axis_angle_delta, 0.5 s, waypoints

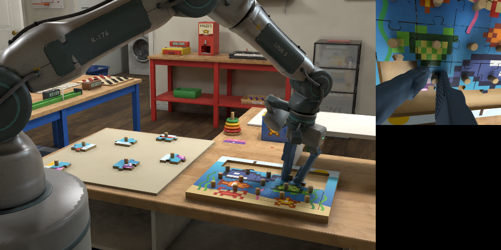R 598 -351 32, 2 16 -99, 10 98 16, 17. Base. Camera -434 -660 461, 83 49 -27, 50 -86 0

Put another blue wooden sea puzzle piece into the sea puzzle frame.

position: -0.1 0.5 2.1; rotation: 0.07 0.05 1.00 1.7; gripper: 2.0
base: 0.0 0.0 0.0
